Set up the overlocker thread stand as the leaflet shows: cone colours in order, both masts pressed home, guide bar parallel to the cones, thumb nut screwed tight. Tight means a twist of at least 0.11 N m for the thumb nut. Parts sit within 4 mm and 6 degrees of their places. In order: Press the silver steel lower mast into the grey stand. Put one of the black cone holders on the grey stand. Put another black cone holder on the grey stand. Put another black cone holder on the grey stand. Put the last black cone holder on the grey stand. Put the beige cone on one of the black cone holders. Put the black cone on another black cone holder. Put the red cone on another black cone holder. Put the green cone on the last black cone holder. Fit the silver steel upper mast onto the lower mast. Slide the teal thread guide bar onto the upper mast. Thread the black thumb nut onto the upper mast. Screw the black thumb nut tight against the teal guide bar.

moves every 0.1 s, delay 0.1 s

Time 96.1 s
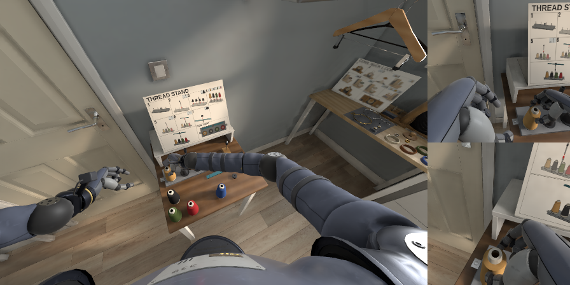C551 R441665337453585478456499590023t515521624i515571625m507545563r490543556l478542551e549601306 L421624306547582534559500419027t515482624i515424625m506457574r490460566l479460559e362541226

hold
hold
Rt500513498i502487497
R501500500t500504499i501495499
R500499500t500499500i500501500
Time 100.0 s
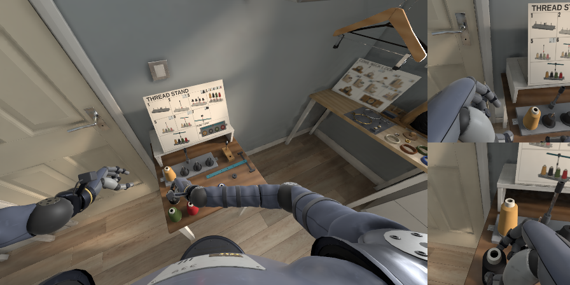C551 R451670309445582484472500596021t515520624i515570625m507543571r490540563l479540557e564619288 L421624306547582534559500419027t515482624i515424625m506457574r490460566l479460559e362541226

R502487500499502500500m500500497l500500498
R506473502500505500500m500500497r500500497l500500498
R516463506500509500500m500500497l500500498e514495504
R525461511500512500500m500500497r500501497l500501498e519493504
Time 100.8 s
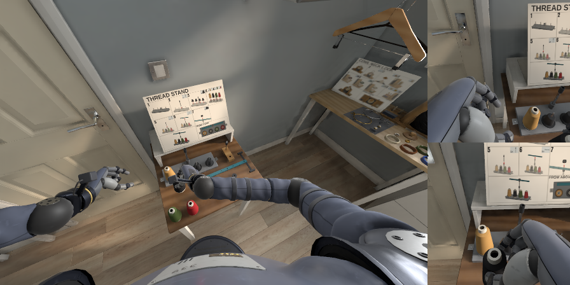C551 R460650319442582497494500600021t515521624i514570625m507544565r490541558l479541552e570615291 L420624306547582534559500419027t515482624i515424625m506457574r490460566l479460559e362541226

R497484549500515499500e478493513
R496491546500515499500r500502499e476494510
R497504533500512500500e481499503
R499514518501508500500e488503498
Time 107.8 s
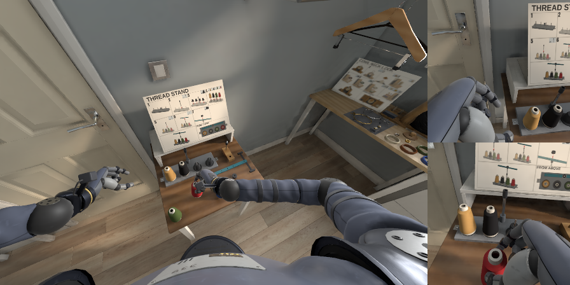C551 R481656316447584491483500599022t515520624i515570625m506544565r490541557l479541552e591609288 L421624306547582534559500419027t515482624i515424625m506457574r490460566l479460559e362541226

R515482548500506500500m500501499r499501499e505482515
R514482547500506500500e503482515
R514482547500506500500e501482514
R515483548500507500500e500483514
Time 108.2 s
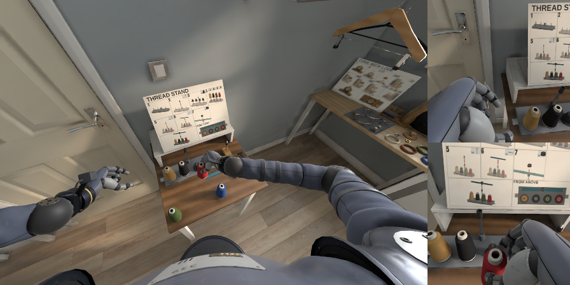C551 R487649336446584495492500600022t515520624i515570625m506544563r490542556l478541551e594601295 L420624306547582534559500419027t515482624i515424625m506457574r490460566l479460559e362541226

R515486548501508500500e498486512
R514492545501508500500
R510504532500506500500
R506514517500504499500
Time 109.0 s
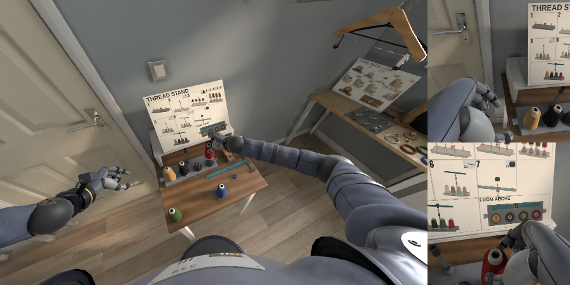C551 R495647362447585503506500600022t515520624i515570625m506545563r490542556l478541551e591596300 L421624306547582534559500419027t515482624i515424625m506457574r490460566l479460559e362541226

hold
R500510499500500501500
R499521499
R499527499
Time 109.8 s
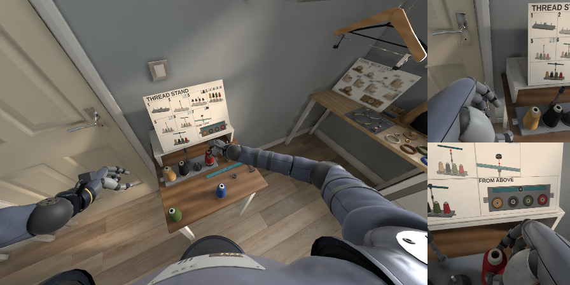C551 R494661361446584503506500600022t515520624i515570625m506545563r490542556l478541551e588602297 L420624306547582534559500419027t515482624i515424625m506457574r490460566l479460559e362541226

R501510499
R501505500
hold
R500500500
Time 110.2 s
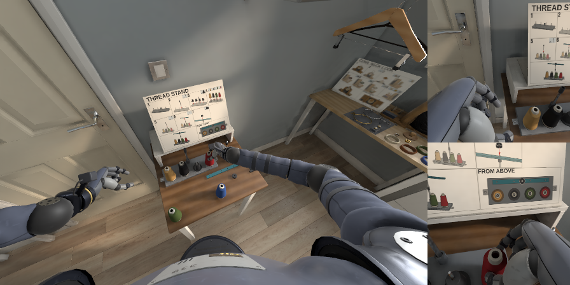C551 R494665361446584504506500600022t515520624i515570625m506545563r490542556l478541551e587604296 L421624306547582534559500419027t515482624i515424625m506457574r490460566l479460559e362541226

hold
Rt501514497i502487497
R500499500t500505499i500496499
Rt500499500i500501500
R500497500t500498500i500502500
R500495500t500497500i500503500
R500485499t500496500i500504500
R498474495500499500500t500489500i500513500m500499505r500500503l500500503
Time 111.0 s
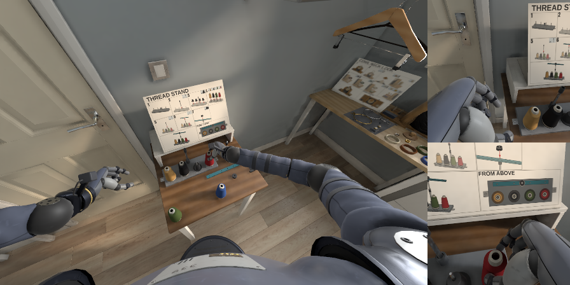C551 R494664361446584504506500600027t515517624i514573625m506545563r490542556l478541551e587604296 L421624306547582534559500419027t515482624i515424625m506457574r490460566l479460559e362541226

R491469482500497501500t500488500i500515500m500498507r500499504l500499503e510489504
R484471468500496501500i501512500m500499509r500500505l501498506
R480482458499496500500m500500506r500500504
R477493453499497500500m500501504r500500503l500500503
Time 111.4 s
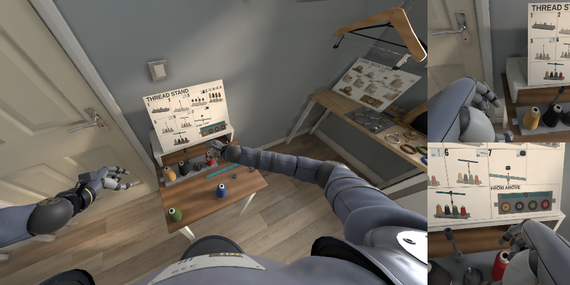C551 R490651352445584502503500600045t514505624i515588625m506543571r490542561l478540556e590600297 L420624306547582534559500419027t515482624i515424625m506457574r490460566l479460559e362541226

R476499451500497500500r500500502l500500502e492515490
R476501451500497501500r500500502l500500502e490516490
R477502451500497501500m500500501e488517489
R476503450500497500500r500499501e485519488
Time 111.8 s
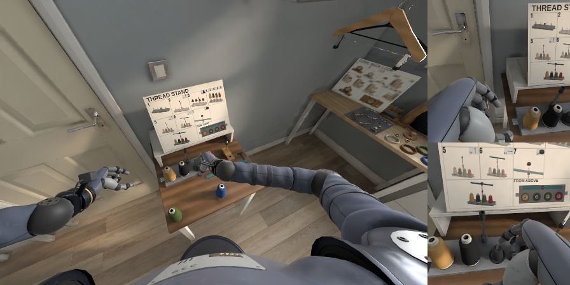C551 R480651331445583499498500600047t515504624i515589625m506544574r490542564l478539559e588606293 L421624306547582534559500419027t515482624i515424625m506457574r490460566l479460559e362541226

R476502451500497500500r500499501e483519488
R476503451500497500500e481519487
R477503452500497501500r500499501e480518486
R477503451500497501500e479518485
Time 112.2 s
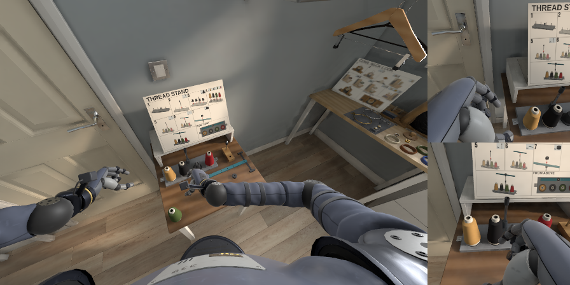C551 R470652310445583497494500600047t515504624i515589625m506544574r490541565l478539559e580615288 L421624306547582534559500419027t515482624i515424625m506457574r490460566l479460559e362541226

R478505452499497500500
R479508457499497500500
R486514472500497500500
R493517486
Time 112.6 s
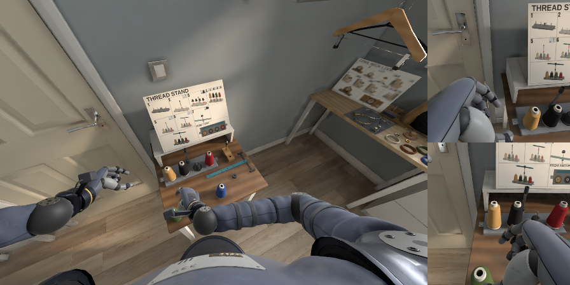C551 R461655291445583494490500600047t515504624i515589625m506544574r490540566l478539559e571622281 L421624306547582534559500419027t515482624i515424625m506457574r490460566l479460559e363541226

R498512496e499501497
Re500499501
hold
R501500500
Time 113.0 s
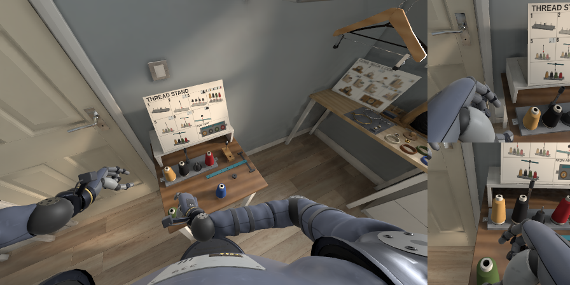C551 R460659289445583494489500599047t515504624i515589625m506544574r490540566l478539559e570624278 L420624306547582534559500419027t515482624i515424625m506457574r490460566l479460559e362541226

R500501500t501505500i500496500
R495507499i500495500
R490513499t500505500i500495500
R489518499t500505500i500495500
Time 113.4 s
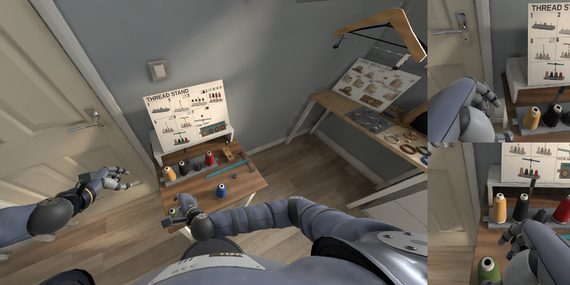C551 R459661289445583494489500599041t515508624i515585625m506544574r490540566l478539559e569624278 L420624306547582534559500419027t515482624i515424625m506457574r490460566l479460559e362541226

R492520499t500505500i500495500
R496519499t500504500i500495500e495502497
R500516499t500504500i500495500e498501499
R501509500t500503500i500495500
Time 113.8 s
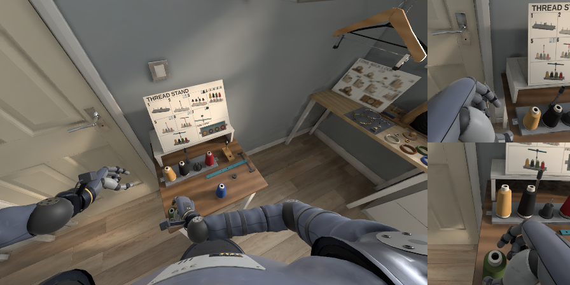C551 R456669289445583494489500599033t515513624i515579625m506544574r490540566l478539559e566626276 L421624306547582534559500419027t515482624i515424625m506457574r490460566l479460559e363541226

Rt500504500i500495500
R500500500t500504500i500495500
Rt500504500i500495500
Rt500504500i500495500
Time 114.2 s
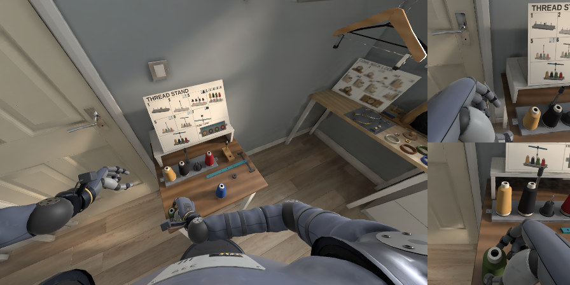C551 R456671288445583494489500599026t515518624i515573625m506544574r490540566l478539559e566626275 L421624306547582534559500419027t515482624i515424625m506457574r490460566l479460559e362541226

Rt500504500i500495500
R500500500t500502500i500497499
Rt501509499i501490498m500500498r500500498l501500499
Rt501516497i502484496m500500497r500500497l501500497
Rt501517496i502484496m500500497
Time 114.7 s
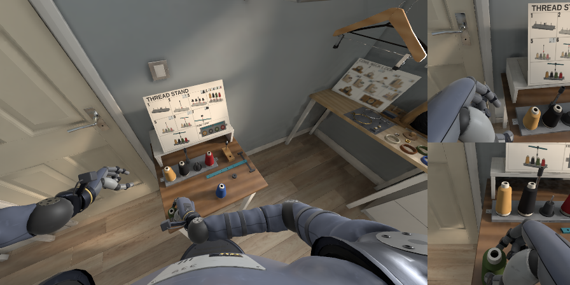C551 R456671288445583494489500599023t515519624i515571625m506544574r490540566l478539559e566626275 L420624306547582534559500419027t515482624i515424625m506457574r490460566l479460559e362541226

Rt501518496i502483496m500500497r500500497
Rm500500497r500500497l501500498
R501498501500501500500m500500497l501501498
R503487503500502500500i502482495m500500497r500500497l500500498
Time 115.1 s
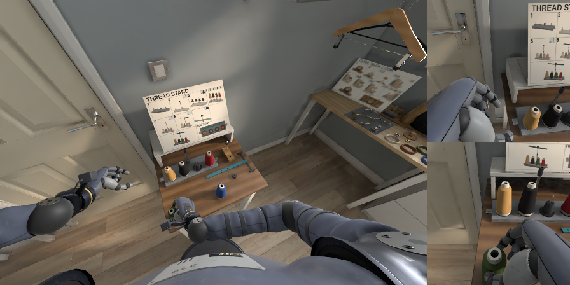C551 R456671288445583494489500599021t515521624i516570625m506544570r490540562l479540556e566626275 L421624306547582534559500419027t515482624i515424625m506457574r490460566l479460559e362541226

R507475506500504500500m500500497l500500498
R518469516500509500500m500500497r500501497l500500498e511496505
R529470526500513500500e517494506
R531473534500513500500m500500497r500501498l500501498e518492508
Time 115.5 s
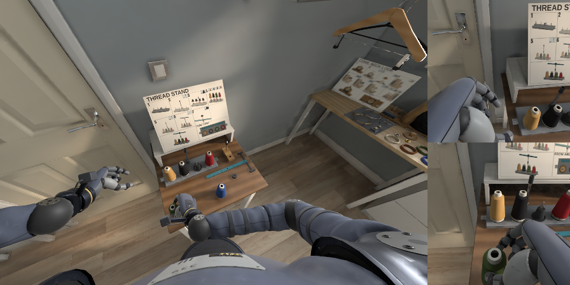C551 R460662292444583498496500600021t515520624i516570625m506544566r490540559l479540553e568625276 L421624306547582534559500419027t515482624i515424625m506457574r490460566l479460559e363541226

R529476540500513500500e516491511
R523479545500513500500e509491513
R517481548500514500500t502518496m500501499r500501499l500501499e502491513
R512483550500514500500e495492514
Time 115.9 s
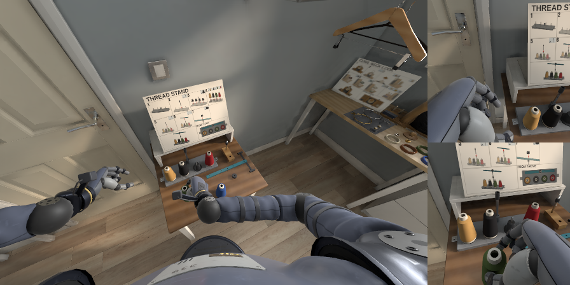C551 R471651309445583508516500599021t515520624i515570625m506544563r490541557l478541551e574621281 L420624306547582534559500419027t515482624i515424625m506457574r490460566l479460559e362541226

R508484551501514500500e490492515
R506485552501514499500r499502499e486492516
R505486553500514500500e483492517
R504491552500514500500e481493516
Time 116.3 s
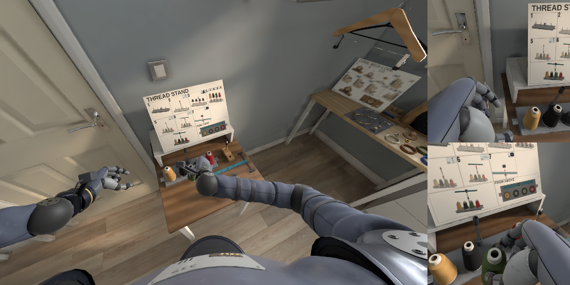C551 R476645331448583520536500593022t515520624i515570625m506545563r490542556l478542551e571618287 L421624306547582534559500419027t515482624i515424625m506457574r490460566l479460559e362541226

R503497548500515500500e479494513
R503507534500512500500
R502515518501507500500
R501512506501503500500
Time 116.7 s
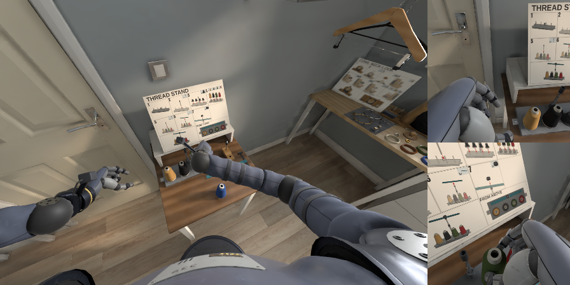C551 R477644351453583529553501585022t515520624i515570625m506545563r490543555l478542551e563615292 L421624306547582534559500419027t515482624i515424625m506457574r490460566l479460559e363541226

R501504501
R500500500500501500500
hold
R500500500
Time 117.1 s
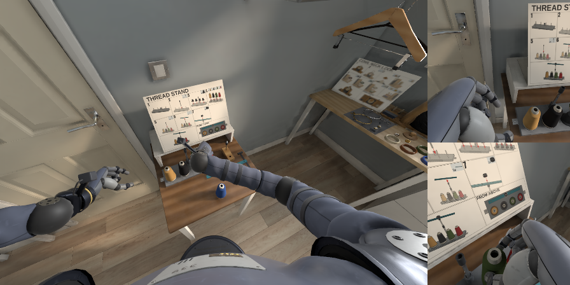C551 R477647353454583531556500583022t515520624i515570625m506545563r490543555l478542551e562616291 L420624306547582534559500419027t515482624i515424625m506457574r490460566l479460559e362541226

R500501500
R500510499
R499520499
R499526499e499504494
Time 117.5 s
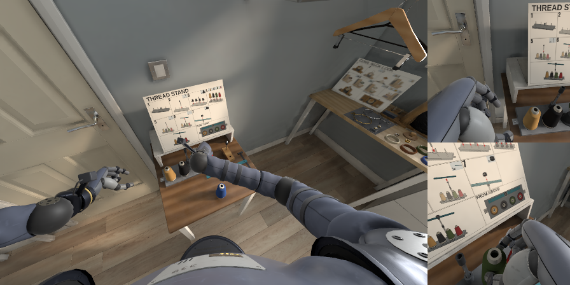C551 R477649353454583531556500583022t515520624i515570625m506545563r490543555l478542551e562616291 L421624306547582534559500419027t515482624i515424625m506457574r490460566l479460559e362541226

R499528499e499504495
R500525500501500500500e499504495
R501521500
R501516499
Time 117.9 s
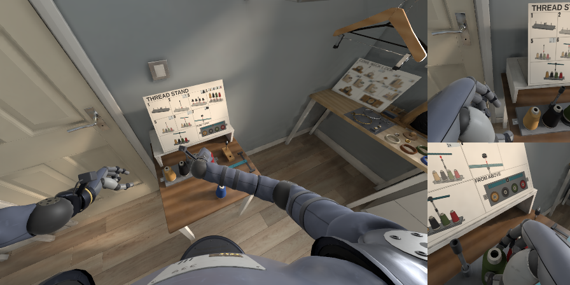C551 R477660353454583531556500583022t515520624i515570625m506545563r490543555l478542551e561618288 L421624306547582534559500419027t515482624i515424625m506457574r490460566l479460559e363541226

R501511499
R500505500
hold
hold
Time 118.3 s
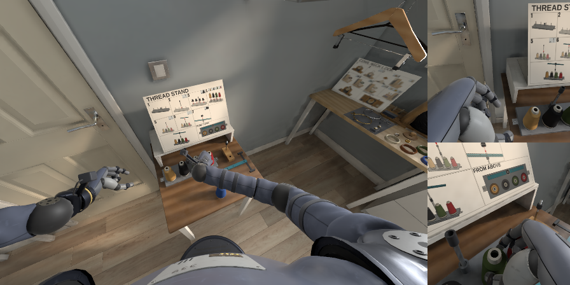C551 R477665353454583532556500583022t515520624i515570625m506545563r490543555l478542551e560619287 L421624306547582534559500419027t515482624i515424625m506457574r490460566l479460559e362541226

hold
Rt501509498i501491498
R500498500t501500500i500499500
R500497500t500499500i500502500
R500495500t500498500i500503500
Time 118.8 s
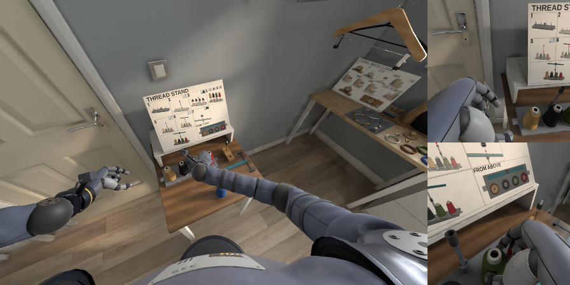C551 R477665353454583532556500583024t515519624i515571626m506545563r490543555l478542551e560619287 L421624306547582534559500419027t515482624i515424625m506457574r490460566l479460559e362541226

R501485501499498498500t500497500i500504500
R503474502498495495500t500493500i500508500m500499503r500499502l500499501
R508467506497492491500i500509500m500499506r501496503l501497503e510484519
R515466512496490489500r500499505l500499504e514478524
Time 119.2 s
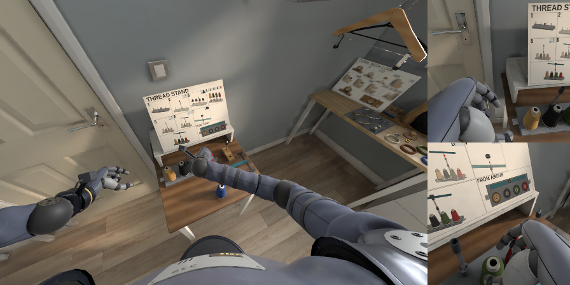C551 R478657353457586528552498585031t515514624i515577626m506544564r490542557l478541551e561618289 L421624306547582534559500419027t515482624i515424625m506457574r490460566l479460559e363541226

R524472519496489487500m500500506r500499504l501499503e520476523
R532482523496489487500m500500506r500500507l501500506e524477519
R539492526495489488500r500499505
R542498528495489488500m500500503r500500504
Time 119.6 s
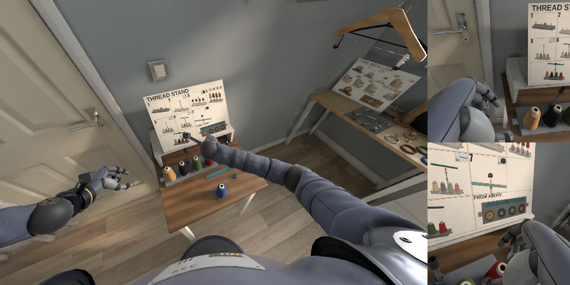C551 R489647361470594517537495593036t515512624i515582625m506543572r490540563l479539557e569609298 L421624306547582534559500419027t515482624i515424625m506457574r490460566l479460559e363541226

R543502529496490488500l500500501
R542502530497490489500
R542503529497490489500e519479509
R541504528496489488500
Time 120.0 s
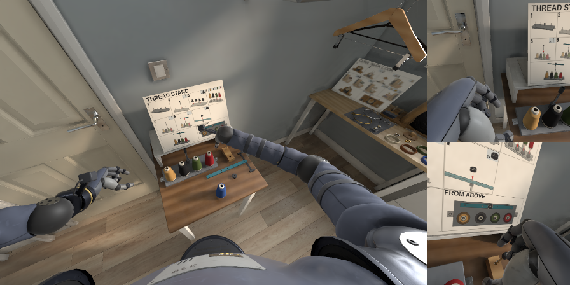C551 R508648373484598508522496598036t515511624i515582625m506543574r490540566l479539559e579601302 L421624306547582534559500419027t515482624i515424625m506457574r490460566l479460559e362541226

R537506525496490489500
R531508521497492491500
R519513513498495494500
R509517506499497496500
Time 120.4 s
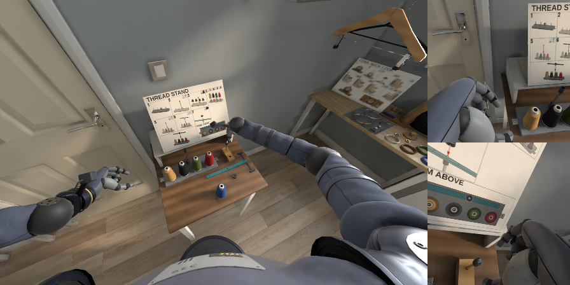C551 R523652383498600502508499600036t515511624i515582625m506543574r490540566l479539559e584594305 L420624306547582534559500419027t515482624i515424625m506457574r490460566l479460559e362541226

R502512501
hold
hold
hold
R494506500t500504500i500496500
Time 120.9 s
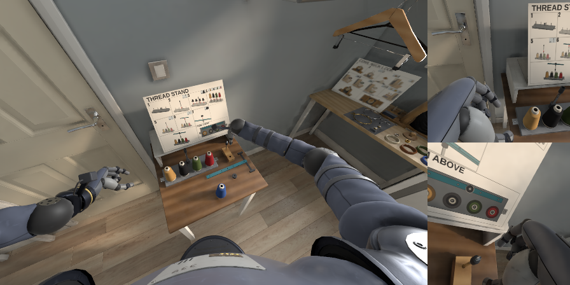C551 R524656384501600501506499600036t515511624i515582625m506543574r490540566l479539559e583595305 L421624306547582534559500419027t515482624i515424625m506457574r490460566l479460559e362541226

R488512501t500505500i500495500
R487517501i500495500
R492519501t500504500i500495500
R496519500t500504500i500495500
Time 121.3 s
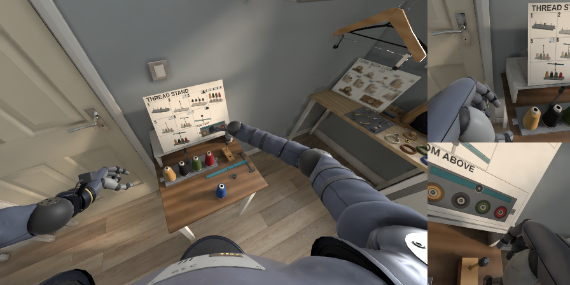C551 R521660384501600501506499600030t515515624i515578625m506543574r490540566l479539559e578597305 L421624306547582534559500419027t515482624i515424625m506457574r490460566l479460559e362541226

R499516500i500495500
R501510500t500504500i500495500
Rt500504500i500495500
Rt499504500i499495500
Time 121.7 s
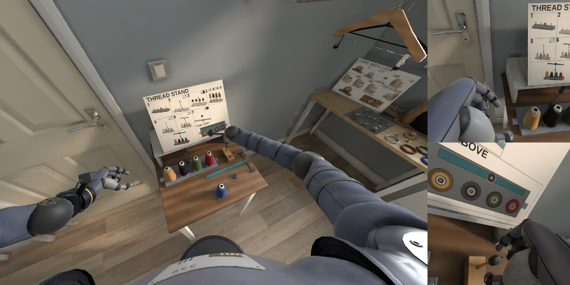C551 R520666384501600501506499600024t516519624i515572625m506543574r490540566l479539559e575599305 L420624306547582534559500419027t515482624i515424625m506457574r490460566l479460559e362541226

Rt499504500i499495500
Rt500504500i500495500
Rt500505500i500494500
Rt500505500i501494500
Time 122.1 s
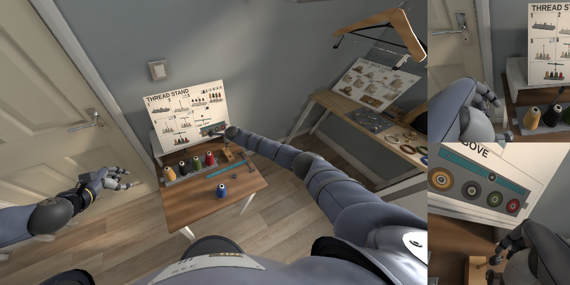C551 R520667384501600501506499600016t515524624i515566626m506543574r490540566l479539559e575599305 L421624306547582534559500419027t515482624i515424625m506457574r490460566l479460559e362541226

Rt500505500i501494500
Rt500505500i501494500
Rt500505500i501494500
Rt500501500i500498500
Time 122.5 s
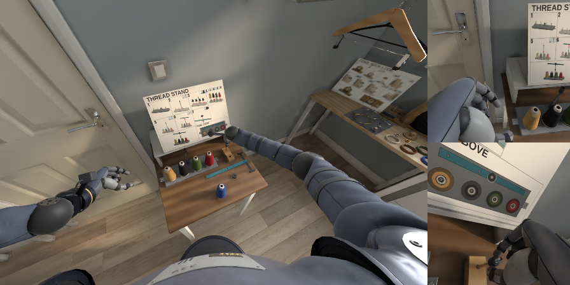C551 R520667384501600501506499600007t515530625i516559626m506543574r490540566l479539559e575599305 L421624306547582534559500419027t515482624i515424625m506457574r490460566l479460559e362541226

Rt500505499i500494498m500500499
Rt501510497i501490496m500500497r500500497l500500498
Rt501512496i502488495l501500497
Rt501512496i502489496m500500497r500500497
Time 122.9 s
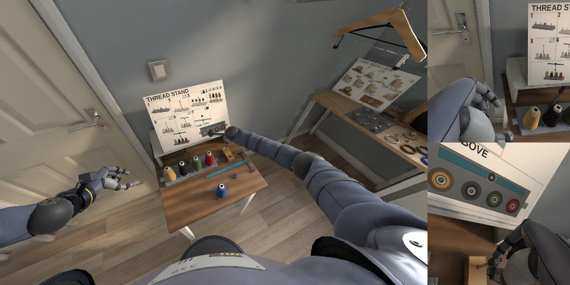C551 R520667384501600501506499600005t515530625i516557626m506544573r490540565l479539559e575599305 L421624306547582534559500419027t515482624i515424625m506457574r490460566l479460559e362541226

Rt501513496i502488496m500500497r500500497l501501498
R500497500m500500497l501500498
R499487500m500500497r500500497l500500498e505493504
R498475499e508489505
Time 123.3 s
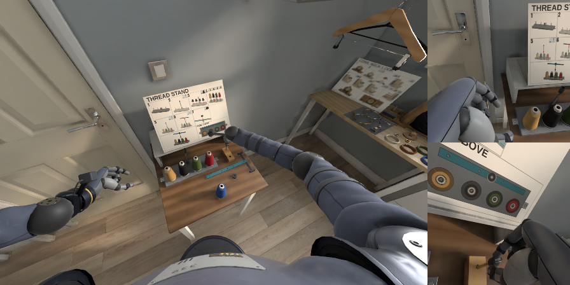C551 R520666384501600501506499600004t515531624i516557626m506544569r490540561l479540556e575599305 L421624306547582534559500419027t515482624i515424625m506457574r490460566l479460559e362541226

R490467496500497500500m500500497r500501497l500500498e507488506
R479463492500494500500
R467465488500491500500m500500497r500501498l500501498
R458468485499489500500
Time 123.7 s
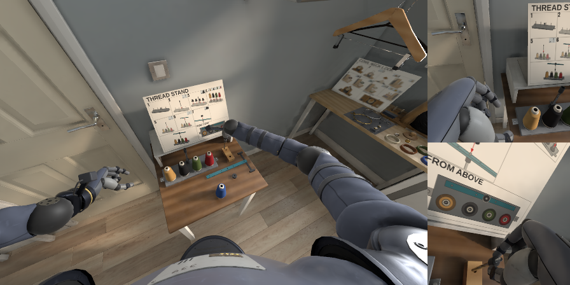C551 R515654383501600502502498600004t515531624i516557626m507544566r490541558l479540553e578594307 L420624306547582534559500419027t515482624i515424625m506457574r490460566l479460559e362541226

R453471483499488500500t502513497m500501498r500501498
R453471484500489500500e479489511
R453472483499490500500m500501498r499501499l500501499e477488511
R453472483499490500500e474489510
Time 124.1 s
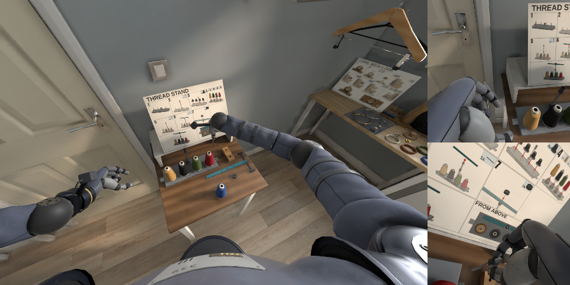C551 R497641376500600501486499599005t515531624i516557626m507545564r490542556l478541552e571591311 L421624306547582534559500419027t515482624i515424625m506457574r490460566l479460559e362541226

R452472483499489500500e472489509
R452473483500489501500e470489508
R452475483500488501500e469489506
R454481484499487500500e470490504
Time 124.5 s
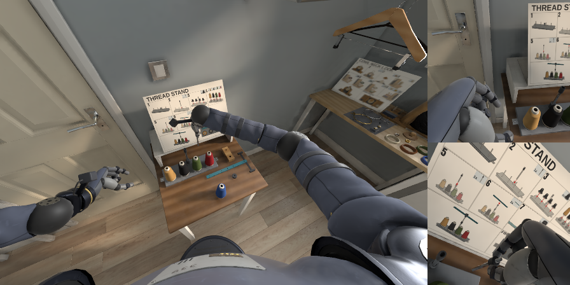C551 R476629368500600501471499596005t515531624i516557626m507545562r490542556l478542551e559586315 L421624306547582534559500419027t515482624i515424625m506457574r490460566l479460559e362541226

R466495488500490500500
R479510492500493501500
R492511497
R499504500
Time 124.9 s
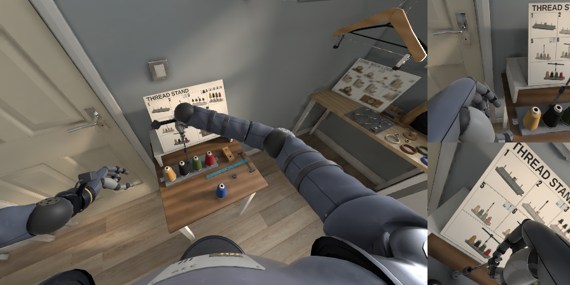C551 R461626363500600500457500590005t515531624i516557626m507545562r490542556l478542551e550584315 L421624306547582534559500419027t515482624i515424625m506457574r490460566l479460559e363541226

hold
hold
R500503500
R501507500499500499500
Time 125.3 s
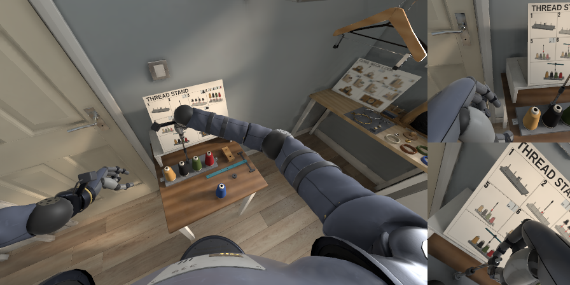C551 R461627363499600500456500590005t515531624i516557626m507545562r490542556l478542551e549585315 L420624306547582534559500419027t515482624i515424625m506457574r490460566l479460559e362541226

R501509500
R501508500500500500500
hold
hold
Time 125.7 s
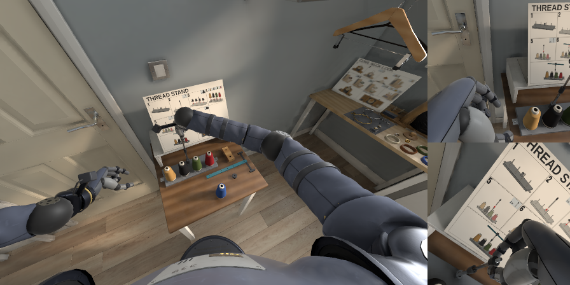C551 R461631363500600499456501590005t515531624i516557626m507545562r490542556l478542551e549586314 L421624306547582534559500419027t515482624i515424625m506457574r490460566l479460559e362541226

R500500500
R500500500
R500501500t503516495i503484494m500500501r500501500
R500504499t504528489i505473487m500499502r500500501l501500501
R500508499t506538481i508463478
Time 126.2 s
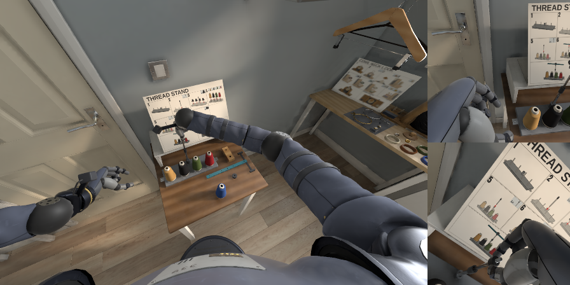C551 R461631363500600500456500590005t515532624i516557626m507545563r490542556l478542551e549587314 L421624306547582534559500419027t515482624i515424625m506457574r490460566l479460559e362541226

R500509500t506538481m499500500
R500509500t506538481m500501499r500501499l500500499
R500508500i508463478
R501509499
